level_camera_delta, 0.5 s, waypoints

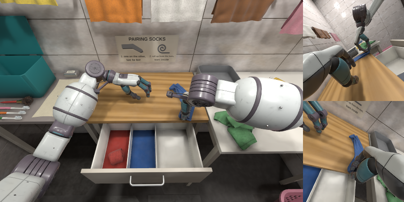R 156 528 383, -5 99 -17, 26 17 95, 2, tips 22 48 152, 30 70 153, 6 71 153. L -47 509 499, 50 87 0, -87 50 0, 36, tips 21 -30 153, 30 -86 154, 6 -86 154. Base. Head 0 48. Camera 1408, 0 74 67, 100 0 0

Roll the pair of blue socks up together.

R507496519453503513499t500500500i500500500m500500500 L500500500500500500501t500500500i500500500m500500500 B500500500 E500499
